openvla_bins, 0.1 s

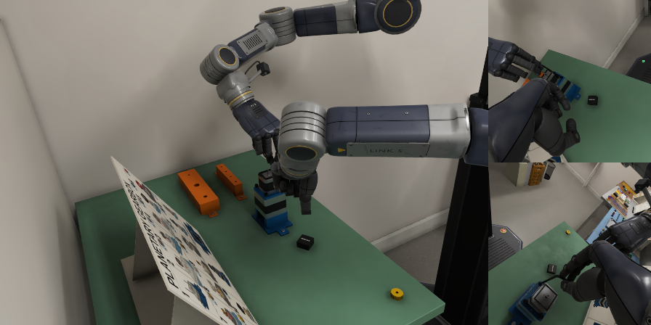R 64 -11 878, 16 85 50, 65 29 -70, 0, tips 15 39 124, 24 53 126, 7 55 125, -10 41 61, -21 40 55. L 113 84 743, 9 88 47, 2 47 -88, 7, tips 17 -32 106, 18 -63 108, 7 -43 74, -10 -40 66, -21 -39 59. Base. Camera 607, -9 -88 -47

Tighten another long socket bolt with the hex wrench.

130 127 128 127 126 132 1 128 128 128 128 128 128 128 128 128 128 128 127 128 128 128 128 128 128 128 128 128 18 128 128 128 128 128 128 128 128 128 128 128 128 128 128 128 128 128 128
